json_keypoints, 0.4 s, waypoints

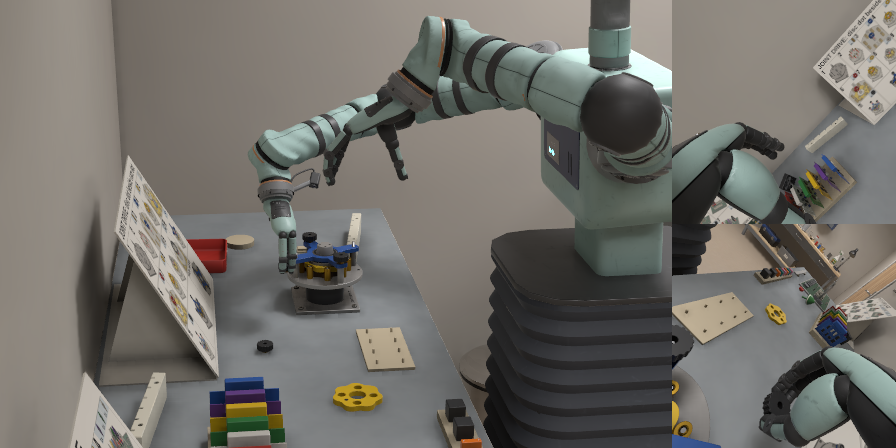R 520 -169 113, -1 -1 -100, -2 100 -1, 21, tips 13 22 104, 18 56 106, 3 56 105. L 437 240 404, 0 0 -100, -100 0 0, 81, tips 13 10 103, 18 -89 104, 3 -90 105. Base. Camera 643 1691 859, -11 -93 -34, -99 11 0
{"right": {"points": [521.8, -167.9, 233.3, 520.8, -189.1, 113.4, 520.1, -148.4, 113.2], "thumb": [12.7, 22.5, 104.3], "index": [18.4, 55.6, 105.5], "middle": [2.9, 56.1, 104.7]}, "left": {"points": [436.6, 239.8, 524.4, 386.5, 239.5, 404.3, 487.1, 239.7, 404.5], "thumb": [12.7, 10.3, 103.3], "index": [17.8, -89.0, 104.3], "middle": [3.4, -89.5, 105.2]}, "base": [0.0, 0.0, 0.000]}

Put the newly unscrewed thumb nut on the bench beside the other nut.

{"right": {"points": [526.1, -147.8, 201.5, 517.5, -158.2, 81.6, 534.3, -139.0, 81.5], "thumb": [14.2, 32.7, 102.0], "index": [17.4, 47.3, 103.3], "middle": [3.8, 52.6, 103.6]}, "left": {"points": [436.3, 239.8, 524.4, 386.3, 239.7, 404.3, 486.9, 239.8, 404.6]}}
